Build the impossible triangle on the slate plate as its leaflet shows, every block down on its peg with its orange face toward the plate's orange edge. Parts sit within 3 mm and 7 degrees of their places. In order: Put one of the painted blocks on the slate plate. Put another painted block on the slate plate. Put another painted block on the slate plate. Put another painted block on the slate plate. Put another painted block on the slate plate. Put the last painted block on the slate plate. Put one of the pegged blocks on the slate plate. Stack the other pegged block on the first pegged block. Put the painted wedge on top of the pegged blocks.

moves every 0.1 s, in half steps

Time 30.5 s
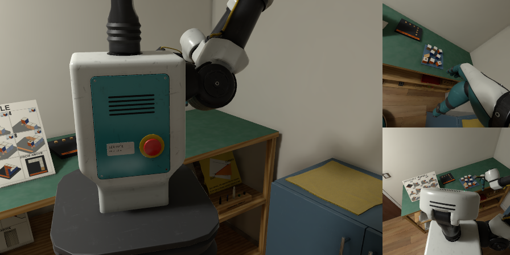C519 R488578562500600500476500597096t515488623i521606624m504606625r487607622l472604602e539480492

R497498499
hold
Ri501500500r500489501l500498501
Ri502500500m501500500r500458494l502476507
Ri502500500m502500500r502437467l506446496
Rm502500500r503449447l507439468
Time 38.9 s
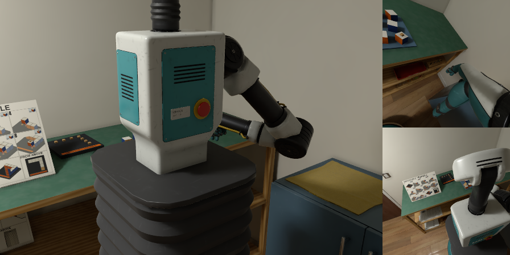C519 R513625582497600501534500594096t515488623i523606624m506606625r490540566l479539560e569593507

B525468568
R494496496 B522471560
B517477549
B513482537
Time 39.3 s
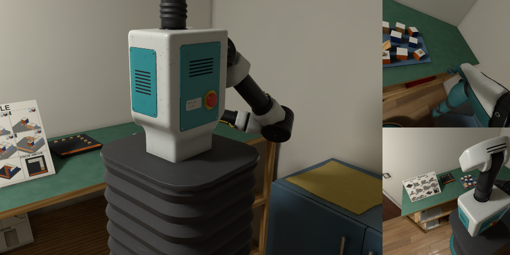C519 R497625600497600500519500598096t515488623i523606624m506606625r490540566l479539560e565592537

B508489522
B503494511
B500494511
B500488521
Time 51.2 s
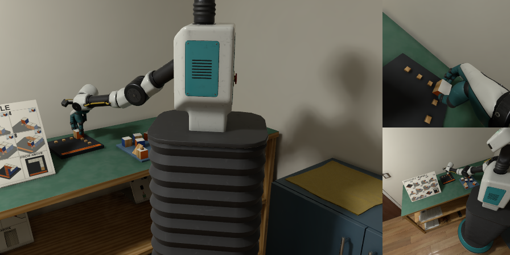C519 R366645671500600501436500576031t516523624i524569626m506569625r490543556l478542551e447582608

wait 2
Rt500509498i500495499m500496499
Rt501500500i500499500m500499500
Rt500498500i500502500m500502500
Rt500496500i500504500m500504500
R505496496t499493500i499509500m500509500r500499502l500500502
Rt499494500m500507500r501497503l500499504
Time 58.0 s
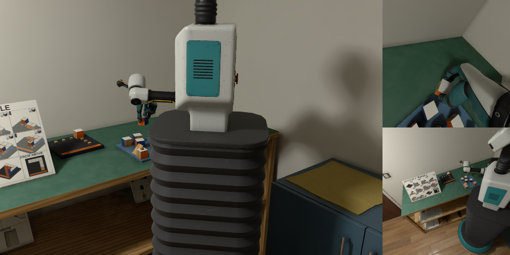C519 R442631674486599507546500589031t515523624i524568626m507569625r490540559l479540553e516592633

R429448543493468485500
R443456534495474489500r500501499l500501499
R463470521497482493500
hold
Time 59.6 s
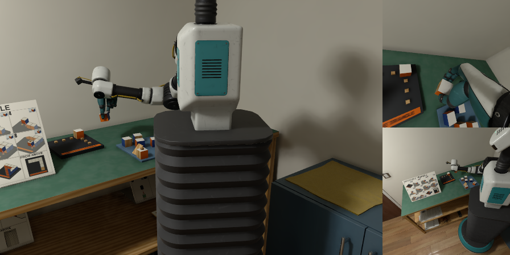C519 R398623662494600500504500600031t515523624i524568626m506569625r490542556l478542551e481593632

hold
hold
hold
hold
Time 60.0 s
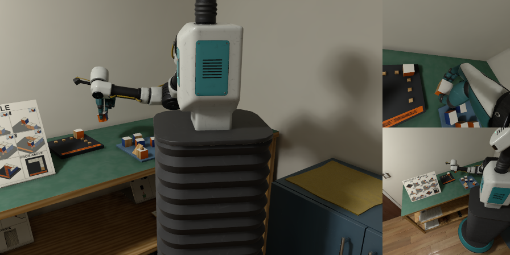C519 R398623661494600500504500600031t515523624i524568626m506569625r490542556l478542551e479593632

hold
hold
R487500499501492502500
R470504502499484503500
R448510506498474505500
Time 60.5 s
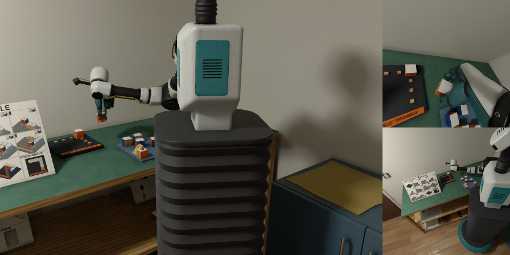C519 R395623662493600500499500600031t515523624i524568626m506569625r490542556l478542551e478593631

R432514509499464507500
R415520510498454510500
R404524510499448512500
R399526510497446512500
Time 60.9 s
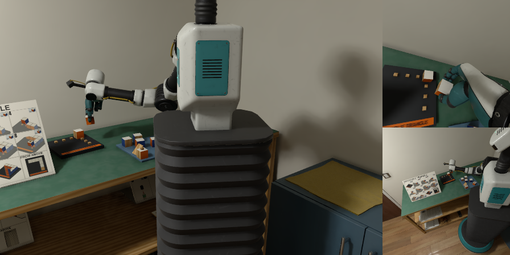C519 R380627664489599495471501596031t515523624i524568626m506569625r490542556l478542551e472594627

R401528509497446512500
R414524508496452511500
R432522504498462510500
R455512503499474507500
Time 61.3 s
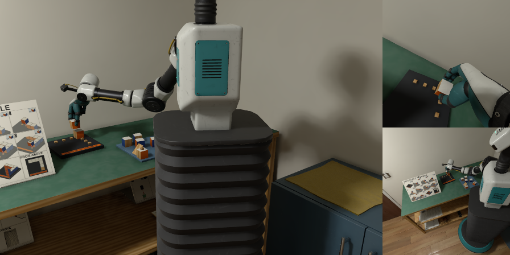C519 R362633665485598488443501582031t515523624i524568626m506569625r490542556l478542551e460592623

R476506500501484506500
R490500498
hold
R499496498
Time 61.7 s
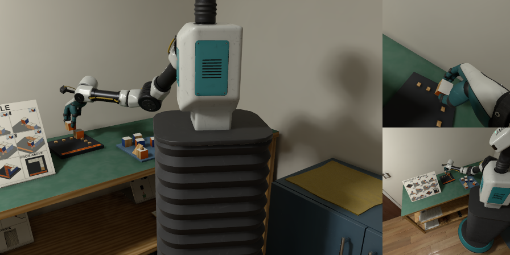C519 R359634665484598487437500578031t515523624i524568626m506569625r490542556l478542551e458591622

hold
hold
hold
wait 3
R505494498
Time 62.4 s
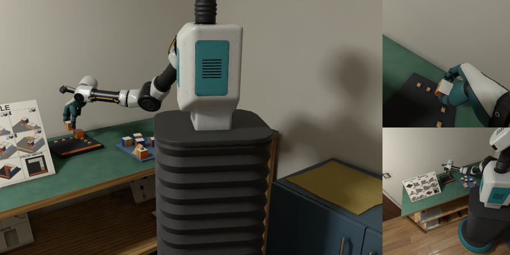C519 R358634666484598487437500578031t515523624i524568626m506569625r490542556l478542551e457591622

hold
R505494498500498500500
hold
hold
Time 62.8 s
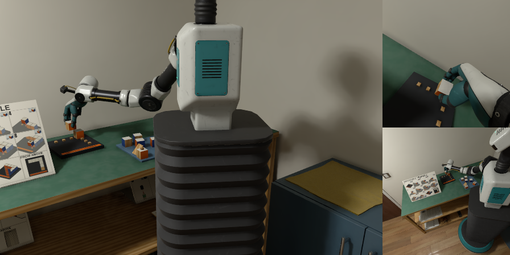C519 R359634666484598487436500577031t515523624i524568626m506569625r490542556l478542551e458591622

hold
R498506496498500501500
R493518494497500499500
R495526494
R498528496
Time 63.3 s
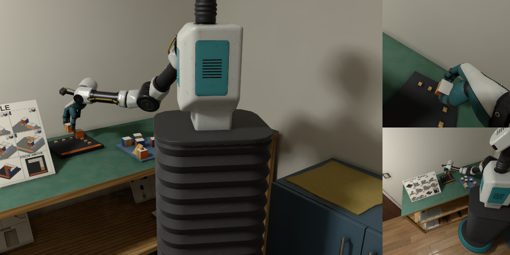C519 R358638665484598486436501577031t515523624i524568626m506569625r490542556l478542551e456591620

R504526498
R506524499
R507516501
R504514500
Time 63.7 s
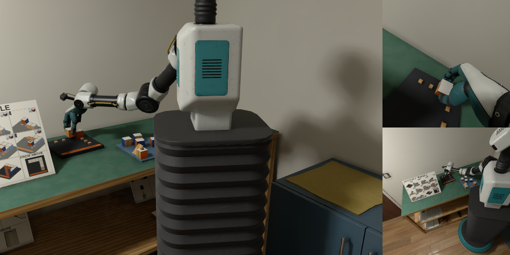C519 R358643665485598485436501577031t515523624i524568626m506569625r490542556l478542551e456592619

R502508499
R501506497
R503506497
R503506497
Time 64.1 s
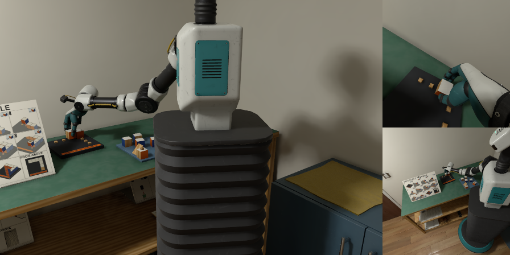C519 R358645665484598486436501577031t515523624i524568626m506569625r490542556l478542551e455592618

R504508498
R504506498
hold
R503500497
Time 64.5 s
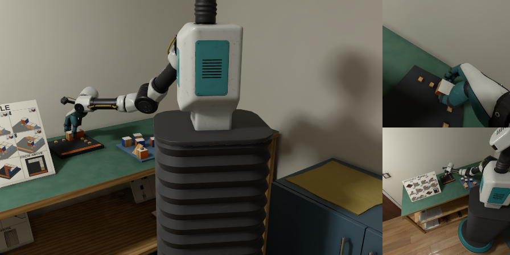C519 R358647665484598486436501577031t515523624i524568626m506569625r490542556l478542551e455592618

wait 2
Rt501510498i499495499m500496499
Rt501500500i500499500m500499500
Rt500498500i500502500m500502500
Rt500496500i500504500m500504500
Rt500493500i500509500m500508500r500499502l500499501
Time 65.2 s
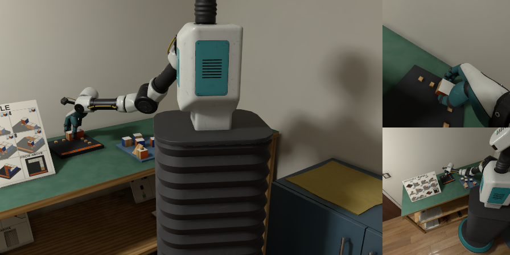C519 R358647665484598486436501577037t515519624i524572626m506572625r490542556l478542551e454592617

Rt500494500i500508500m500507500r501497503l501498505
Rt500498500i500505500m500504500r500499506l500499503
Ri499501500l501499505
R502486499r500499503l501499504
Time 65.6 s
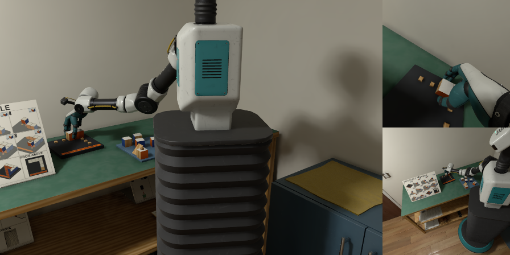C519 R358647665484598486436501577047t515516624i524578626m506577625r490541562l478540556e454592617

R502472499r500500502
R505454498500496500500r500500502l500499502
R512440497500486500500r500500502
R518442496502472499500r500500502l500500501
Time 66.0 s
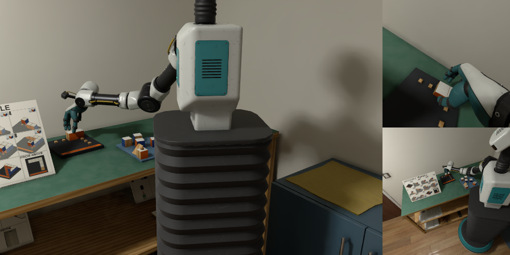C519 R359639665485598485432501574047t515516624i523578626m506577625r490540565l478539559e457592621

R525456493504456498500
R533476490504446498500
R536484488504442498500
R538488487503440497500r500500501
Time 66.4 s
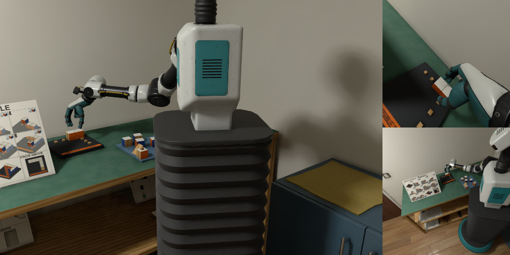C519 R366635664492598484411500546047t515516624i523578626m506577625r490540565l479539559e466588630

R537490485503440497500
R540492486504440498500
R542494486502440499500
R544494487502440499500
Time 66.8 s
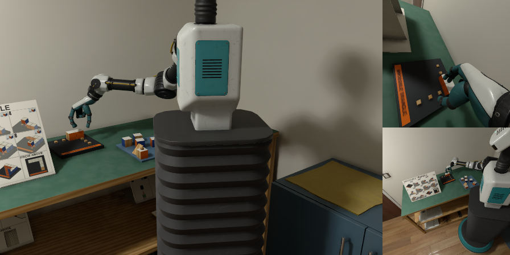C519 R373634661500599485400501507047t515516624i523578626m506577625r490540566l479539559e472583638

R544494485503442501500
R545496484504442500500
R545496484503442501500
R548498485503440501500
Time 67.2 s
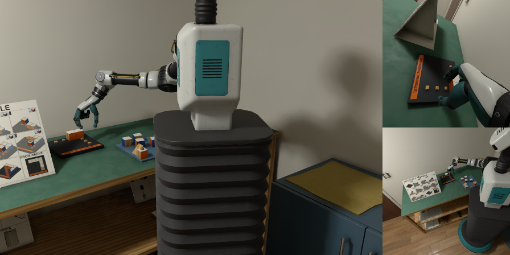C519 R382634659505599489405501469047t515516624i523578626m506577625r490540566l479539559e475577643

R551498486503440503500
R551498486503440503500
R553498485503442501500
R553500485501440502500
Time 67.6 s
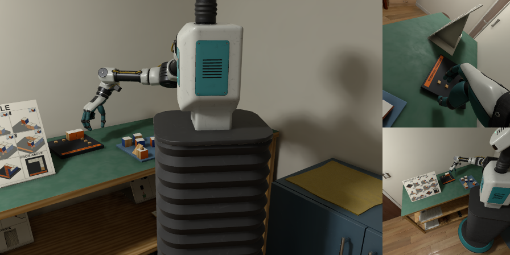C519 R392635656507600493425501434047t515516624i523578626m506577625r490540566l479539559e477573646

R553500485502442504500
R551500486502442504500
R553500485502442504500
R553500487501442502500
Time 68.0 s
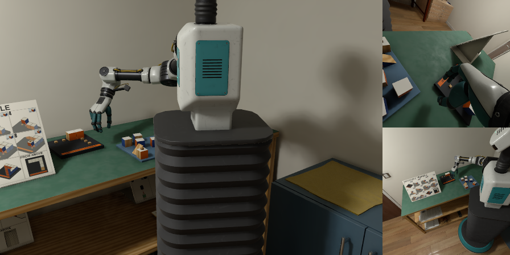C519 R401636654505600497456500410047t515516624i523578626m506577625r490540566l479539559e477572647

R553500487501440502500
R553502487502440504500
R552504488500442504500
R554504489499442503500
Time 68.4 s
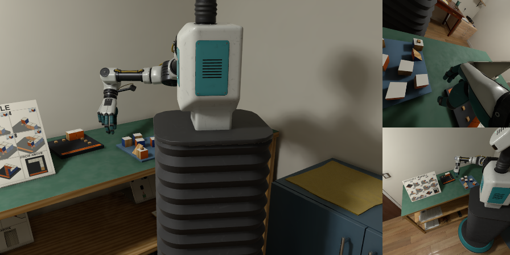C519 R411637653503600499494499400047t515516624i523578626m506577625r490540566l479539559e479572647

R551504490501442502500
R550506489501442502500
R550506489500440504500
R546506490499446503500
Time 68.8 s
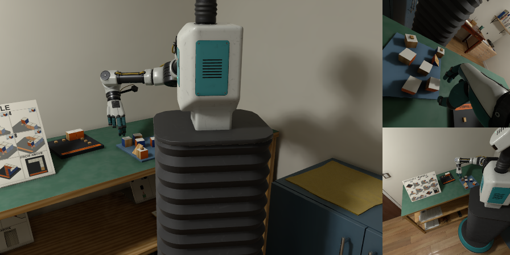C519 R420638651501600500533500406047t515516624i523578626m506577625r490540566l479539559e481573647

R539504493501454502500
R528504494500466500500
R518500496500478500500
R511500495498488501500
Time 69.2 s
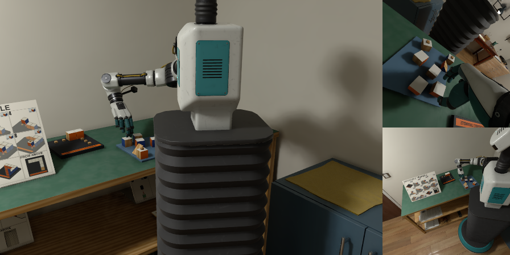C519 R425640650500600500552500415047t515516624i523578626m506577625r490540566l479539559e483573647

hold
R503496497500498500500
hold
hold
hold
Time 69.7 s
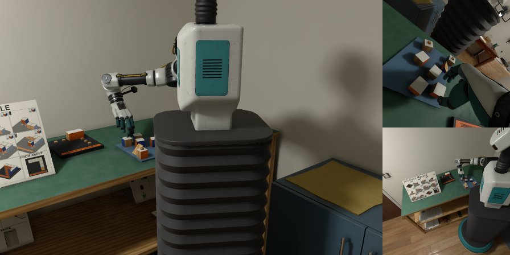C519 R426640650500600500554500416047t515516624i523578626m506577625r490540566l479539559e483573647

hold
hold
R499498498
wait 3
R500506496
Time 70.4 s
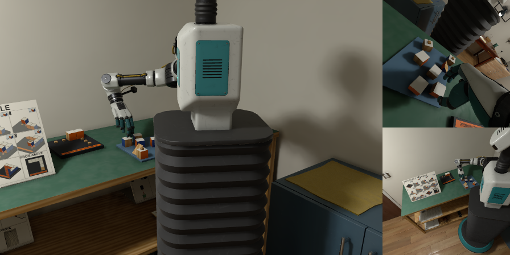C519 R425640650500600500554500416047t515516624i523578626m506577625r490540566l479539559e483574647

R498516495
R498524496
R499526498
R501524497
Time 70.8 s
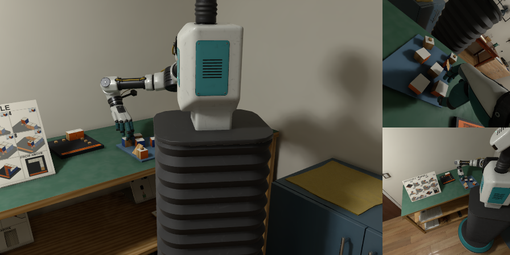C519 R425643650500600500553500416047t515516624i523578626m506577625r490540566l479539559e481578644

R501520497
R501514497
R501508497
hold
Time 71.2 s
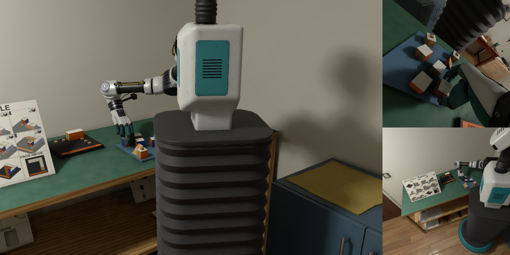C519 R425648650500600500554500416047t515516624i523578626m506577625r490540566l479539559e480581642

hold
hold
Rt500512500i500487500m500488500
hold
Rt500512500i500487500m500488500
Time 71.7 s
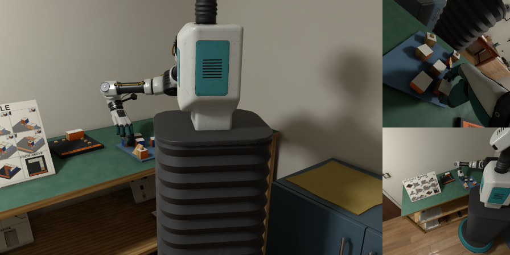C519 R425648650500600500554500416033t515522625i524570626m506570626r490540566l479539559e480581642

Rt500503499i500496499m500499499
Rt501511497i499495498m500497498r500501498l500500499
Rt502518495i499492497m500494497r500500497l501500497
R501488497t502520495i499491497m500492497
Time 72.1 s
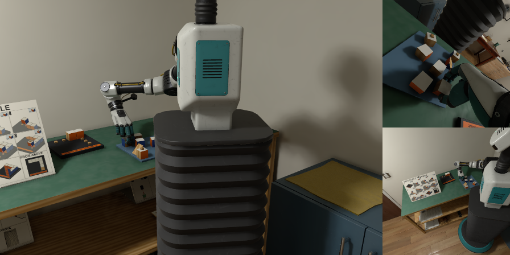C519 R425648650500600500554500416031t515523624i524569626m506569625r490540565l479539558e480581642

R501474497i499489497m500491497r500500497l501501497
R499452498502504499500r500500497l501500498
R494430496500508500500m499491497r500500497l500500498
R483430497502522499500r500500497l500500498
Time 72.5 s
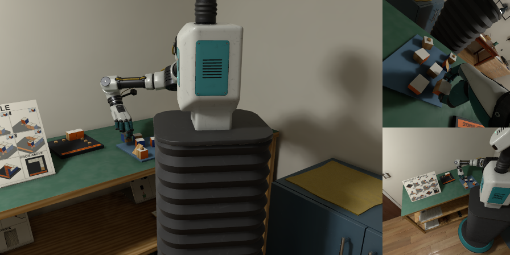C519 R425641650500600500552500414031t515523624i524569626m507569625r490540561l479539555e482575646

R466454498501538502500
R454478496502554499500r500501497l500501498
R448488497502558499500
R446490498503560501500
